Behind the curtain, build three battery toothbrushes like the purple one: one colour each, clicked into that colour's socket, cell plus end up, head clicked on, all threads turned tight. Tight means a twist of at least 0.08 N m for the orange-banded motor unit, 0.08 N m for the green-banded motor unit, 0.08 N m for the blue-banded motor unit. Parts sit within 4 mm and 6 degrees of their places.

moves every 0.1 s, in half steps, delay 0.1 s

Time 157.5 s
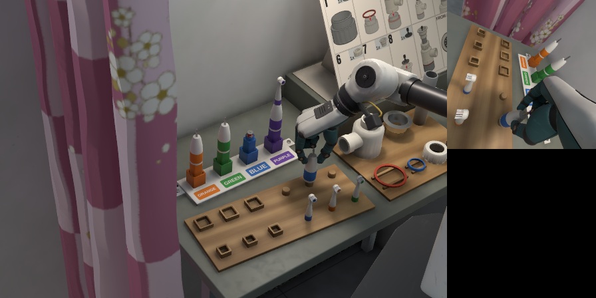C541 R552758541500600500400500493008t515529624i516561625m507543568r490540561l479540555e636702497

R452434518500492500500
R439436526500490500500m500500497r500501497l500501498
R431442531500490500500
R427452533500492500500
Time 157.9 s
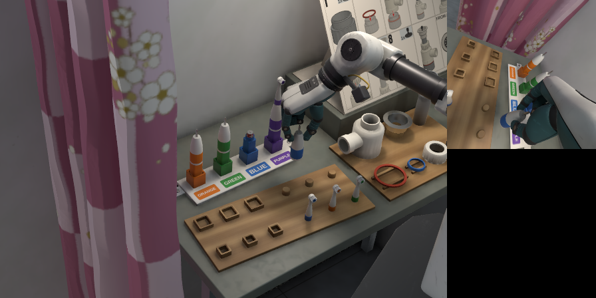C541 R542746545500600500401500487008t515529624i516561625m507544565r490540558l478540553e627700501

R423460535500492500500m500501498r500501499l500501498
R425472539501492498500
R428486546501492498500
R441502540500494500500r499502499
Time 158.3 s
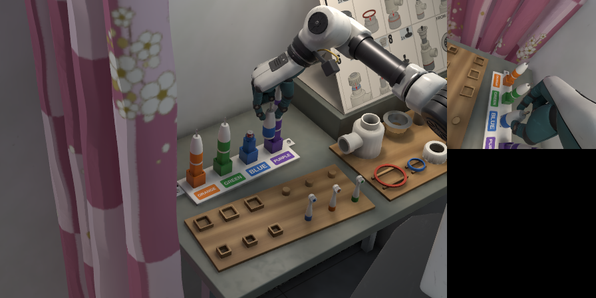C541 R527740554501600500402501482008t515529624i516561625m507545563r490541557l478542551e606698505

R460510531502494501500
R479512517
R494504506
hold
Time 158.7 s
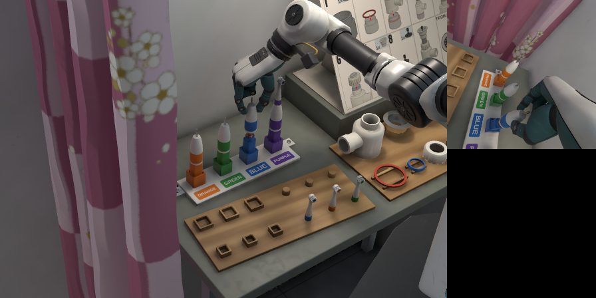C541 R520742560501600500402501478008t515529624i516561625m507545563r490543556l478542551e591690508

hold
hold
R501502498499502502500
R501508498
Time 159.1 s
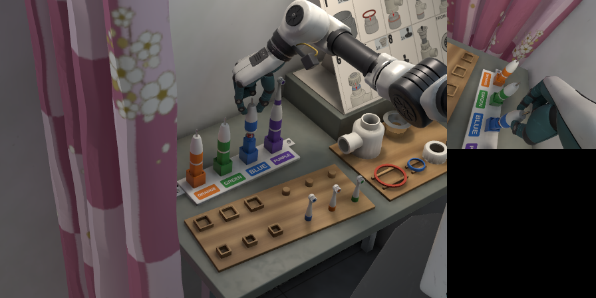C541 R520742560500600500402500478008t515529624i516561625m507545563r490543556l478542551e591690508

R501512496499500502500
R501512496499500502500
R501514496
R502514497
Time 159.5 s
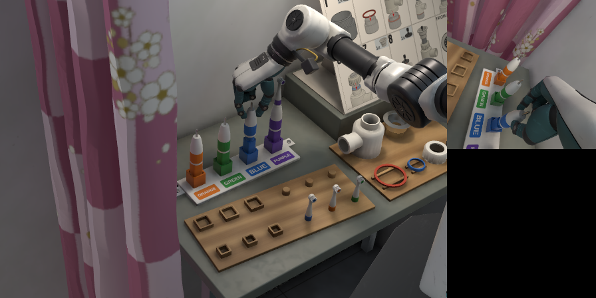C541 R520746560499600499402499479008t515529624i516561625m507545563r490543556l478542551e590690508

R501508496
hold
hold
hold
Rt501506498i501494498m500500501r500500501l500500501
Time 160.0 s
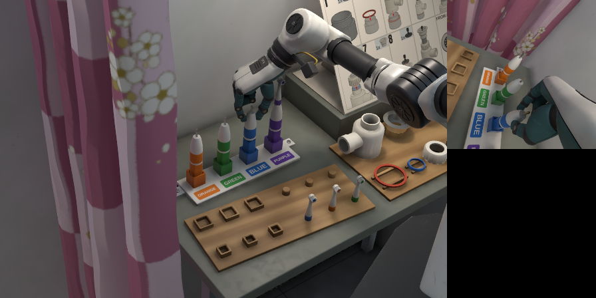C541 R520747560499600499402499479008t515529624i516561625m507545563r490543556l478542551e589690507

Rt500496500i500504500m500500502r500499502l500499502
Rt498495500i501505500m500500503r500499502
R502498497t493497500i506503500m500500503r500499502l501499502
Rt489502500i511498500r500500502
Rt487506500i512494500m500500502
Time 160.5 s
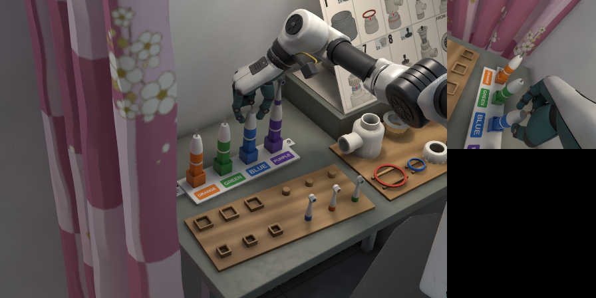C541 R520748560499600499402499479014t511525624i520565625m507544566r490542559l478540553e589690507

Rt492508500i508493500r500500502l500500501
Rt499509500i501492499l500500501
Rt506511499i495489497m500500501
Rt510512498i493488496
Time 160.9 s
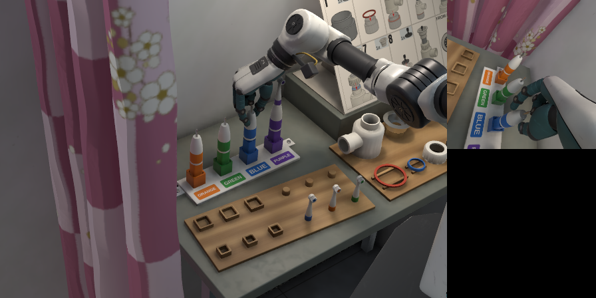C541 R520748560499600499402499479001t501534624i529556625m507544568r490542561l478540554e589690507

Rt511507499i495492497l501500501
Rt511507499m500500501r500500501
Ri495492497
Rt511508498
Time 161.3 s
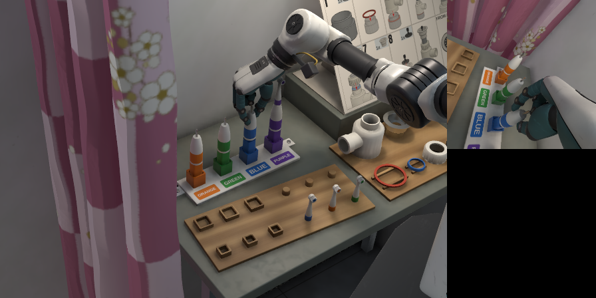C541 R520748560499600499402499479002t504533624i526556625m507544569r490542561l479540555e589690507

Rt511509497i494491496
Rt512511496i495490495
Rt511512496i495490495
Ri497489496
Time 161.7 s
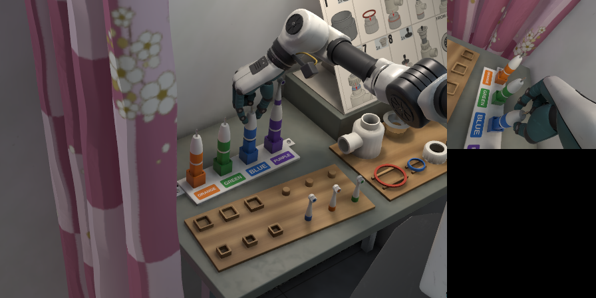C541 R520748560499600499402499479007t511529624i520559625m507544569r490542562l479540555e589690507

Rt508514496
Rt502500499i498501500
Rt501496500i498504500
Ri499505500
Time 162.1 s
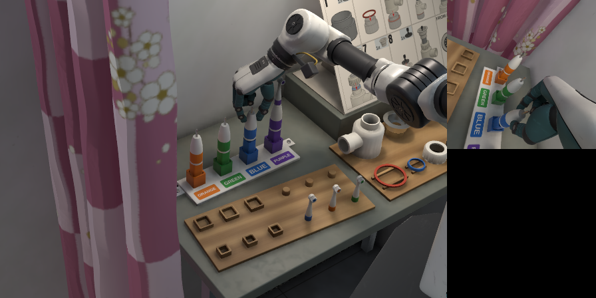C541 R520748560499600499402499479010t516528624i516562626m507544569r490542562l479540555e589690507

Rt496498500i503503500
Rt490501500i509500500
Rt486505500i513495500
R501496496t488507500i512493500
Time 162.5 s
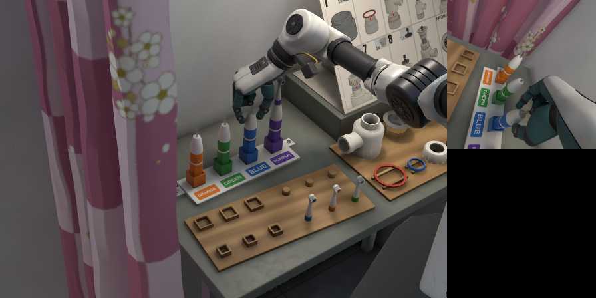C541 R520748560499600499402499479013t509526624i522564626m507545569r490542562l479540555e589690507

Rt495508499i505492499
Rt504510499i497490498
Rt509512498i493488496
Rt511508499
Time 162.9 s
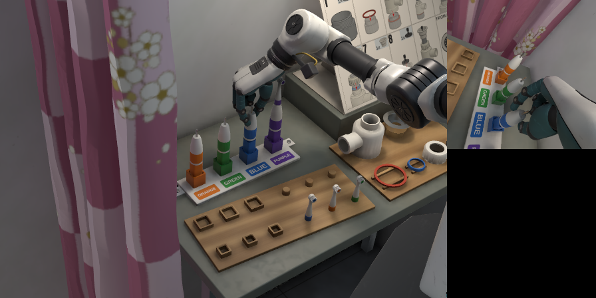C541 R520748560499600499402499479000t502535624i528555625m507545569r490542562l479540555e589690507

hold
Rt511507499i495492497
Rt511508498i494491496
Rt512508498i494491496
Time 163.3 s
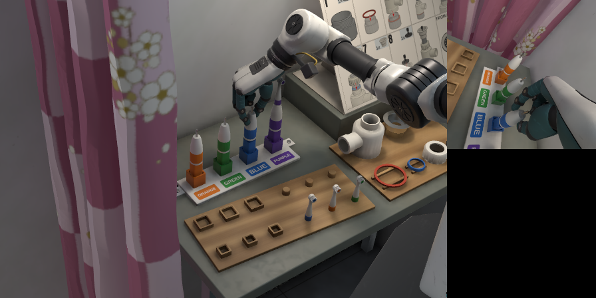C541 R520748560499600499402499479002t504533624i526557625m507545569r490542562l479540555e589690507

Rt512510497i495490496
Rt511511496i495490495
Rt510513496
Rt509514496i498488496
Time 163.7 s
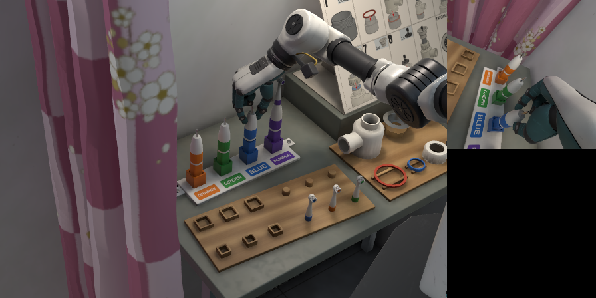C541 R520748560499600499402499479008t512529624i519560625m507545569r490542562l479540555e589690507

Rt504500499i498501500
Rt502498499i498503500
Rt501496500i498505500
Rt499497500i501503500
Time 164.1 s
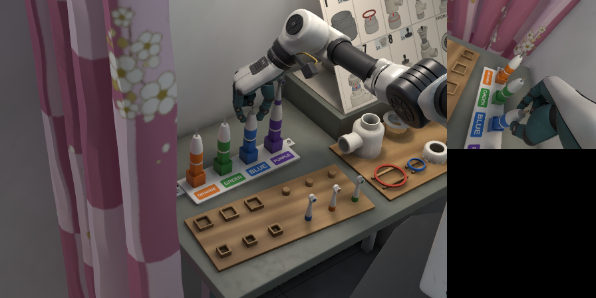C541 R520748560499600499402499479012t516527624i515562625m507545569r490542562l479540555e589690507

Rt493499500i507501500
Rt487503500i512497500
Rt486507500i513494500
Rt492508500i508493500
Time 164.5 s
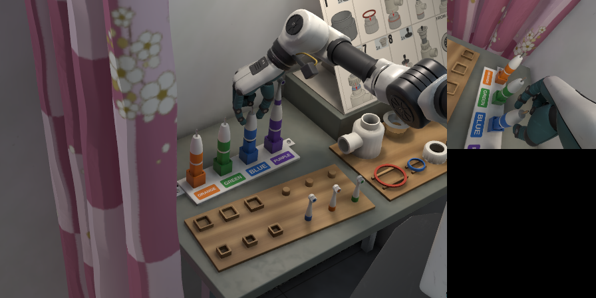C541 R520748560499600499402499479012t506527624i525563626m507545569r490542562l479540555e589690507

Rt500510499i500491498
Rt507512499i494488497
Rt510512498i493488496
Rt510507499i494491497
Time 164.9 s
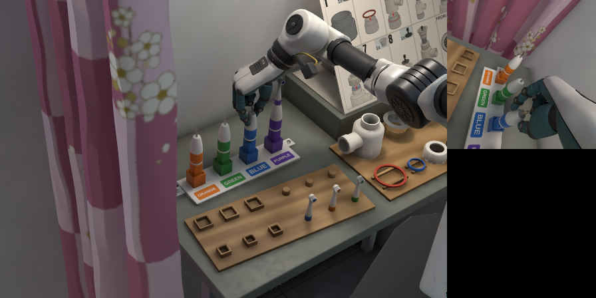C541 R520748560499600499402499479000t503535624i528555625m507545569r490542562l479540555e589690507

Rt511506499
Rt511507498
Rt511508498i495491496
Rt511510497i494491496
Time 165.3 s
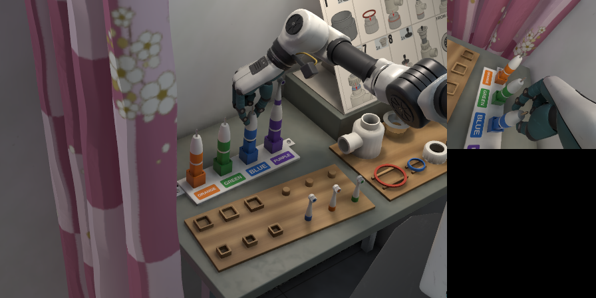C541 R520748560499600499402499479003t505532624i525556626m507545569r490542562l479540555e589690507

Rt512511496i494491495
Ri496490495
Rt510513496i498489496
hold
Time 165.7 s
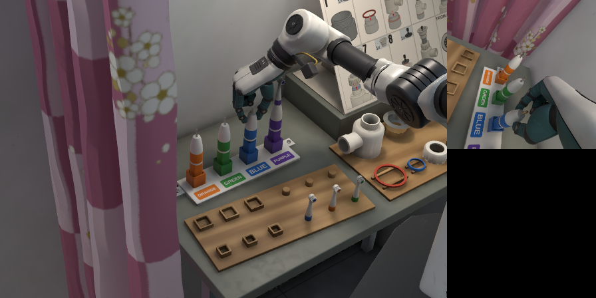C541 R520748560499600499402499479008t512529624i517560625m507545569r490542562l479540555e589690507

Rt503499499i498502500
Rt502496500i499505500
hold
Rt495498500i504503500
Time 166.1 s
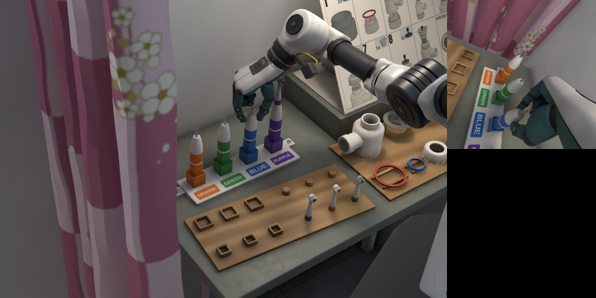C541 R520748560499600499402499479012t516526624i515563625m507545569r490542562l479540555e589690507

Rt489501500i510499500
Rt485505500i513495500
Rt489508500i510493500
Rt497509499i503492499
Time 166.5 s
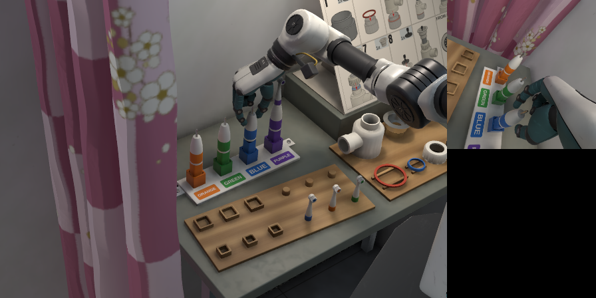C541 R520748560499600499402499479010t503528624i527562626m507545569r490542562l479540555e589690507

Rt505511499i496489498
Rt510512498i494487496
Rt511507499i495491497
Ri495492496
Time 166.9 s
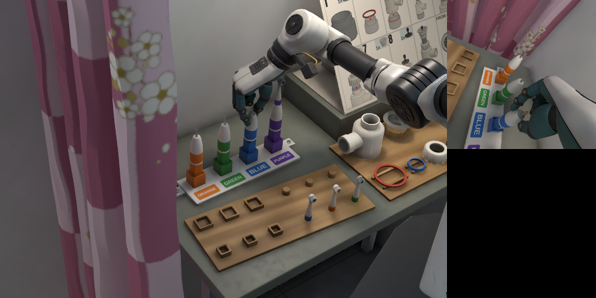C541 R520748560499600499402499479000t503536624i528555625m507545569r490542562l479540555e589690507

Rt510506499i494492496
Rt511507498i494491496
Rt511508497i494491496
Rt511510497i495490496
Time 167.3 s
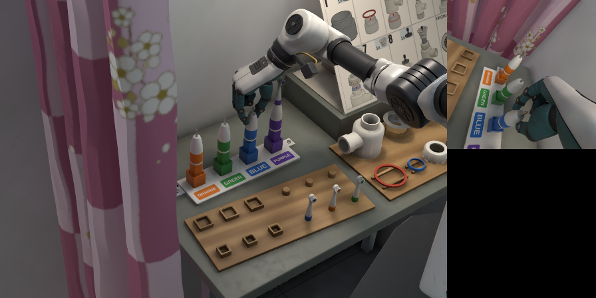C541 R520748560499600499402499479004t507532624i523557625m507545569r490542562l479540555e589690507

Rt511511496i496490496
Rt510513496i497489496
hold
Rt504500500i498502500
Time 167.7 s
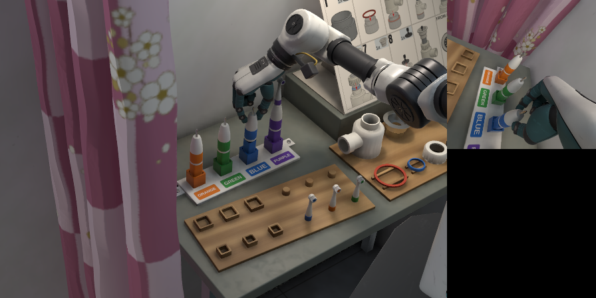C541 R520748560499600499402499479008t514529624i517559625m507545569r490542562l479540555e589690507

R501496496t502497499i499505500
Rt501496500i499506500
Rt498497500i502504500
Rt491500500i508501500
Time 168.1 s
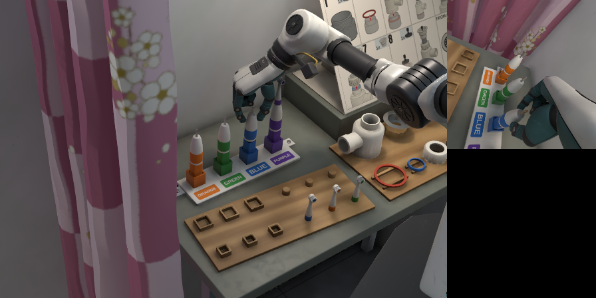C541 R520748560499600499402499479014t516526624i515564625m507545569r490542562l479540555e589690507

Rt487504500i513496500
Rt487507500i512493500
Rt494508499i506492499
Rt502510499i498490498
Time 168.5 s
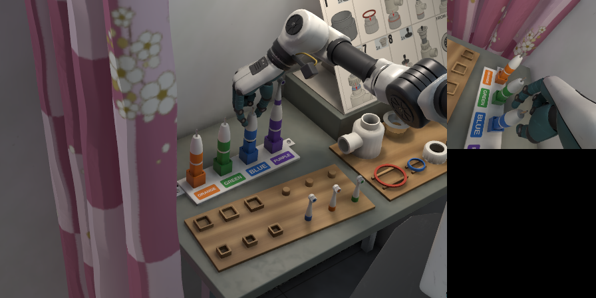C541 R520748560499600499402499479008t501530624i529560626m507545569r490542562l479540555e589690507

Rt509512499i494488497
Rt509511498i493488496
Rt510507499i495491497
R502498497i495492497
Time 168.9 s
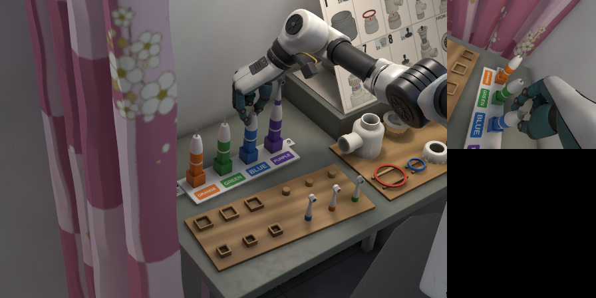C541 R520748560499600499402499479000t503535624i527555625m507545569r490542562l479540555e589690507

Rt511507498i495492496
Rt511507498i494492496
Rt512509497
Rt512510497i495490496
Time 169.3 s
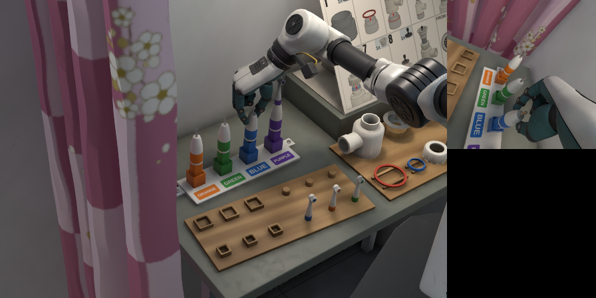C541 R520748560499600499402499479004t507532624i522558625m507545569r490542562l479540555e589690507

Rt511511496i496490496
Rt510512496
Rt508514496
Rt503498500i499504500
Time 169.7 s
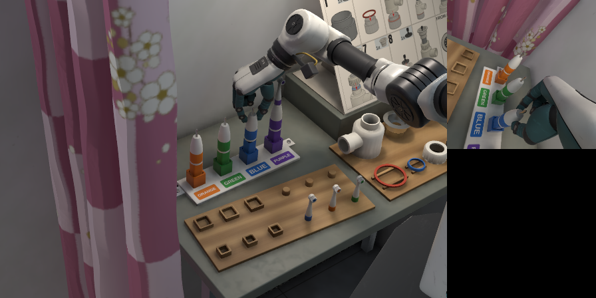C541 R520748560499600499402499479008t515529624i516559625m507545569r490542562l479540555e589690507

Rt502496499i499506500
Rt500496500i500506500
Rt494498500i505503500
R501494496500500500500t487502500i511498500
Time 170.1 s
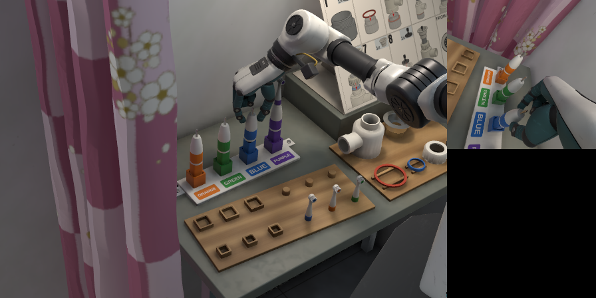C541 R520748560499600499402499479014t516525624i516565625m507545569r490542562l479540555e589690507

Rt485506500i513494500
Rt490508500i509493500
Rt499509500i502492499
Rt507511499i495489498
